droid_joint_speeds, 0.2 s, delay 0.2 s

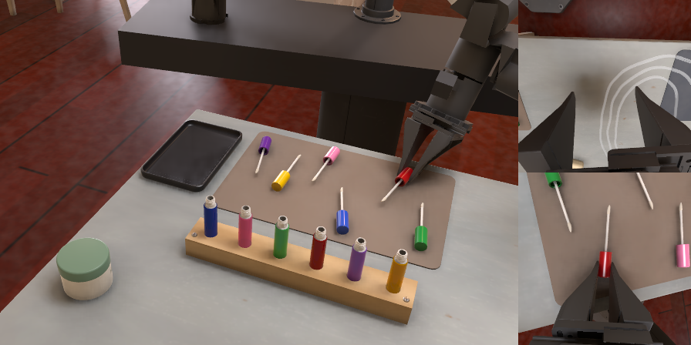R joints 64 60 65 61 117 -90, 365 67 17, 37 -28 -89, -43 -90 10, 14. L joints 1 27 93 61 92 -1, 397 300 103, 0 4 -100, 4 100 4, 75. Camera 1019 -23 471, -79 -14 -60, -20 98 4

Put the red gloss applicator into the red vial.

[-0.01, -0.04, -0.09, 0.24, -0.04, 0.07, 0.83, 0.00, 0.00, 0.00, 0.00, 0.00, 0.00, 0.00]
